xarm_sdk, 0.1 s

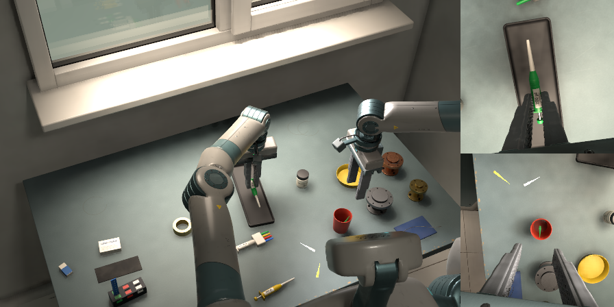R 549 -267 939, 0 0 -100, 100 -6 0, 50. L 759 -43 806, 1 0 -100, 8 100 0, 13. Camera -414 412 2231, 66 -22 -72, -31 -95 0
right.set_servo_cartesian([548.6, -267.0, 939.1, 180.0, -0.2, 86.8])
right.set_gripper_position(333)
left.set_servo_cartesian([759.4, -42.6, 805.8, 179.9, 0.5, 175.6])
left.set_gripper_position(89)

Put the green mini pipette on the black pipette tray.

right.set_servo_cartesian([548.6, -267.0, 939.2, 179.9, -0.2, 86.8])
left.set_servo_cartesian([759.2, -42.4, 798.6, 179.9, 0.5, 175.6])
left.set_gripper_position(0)
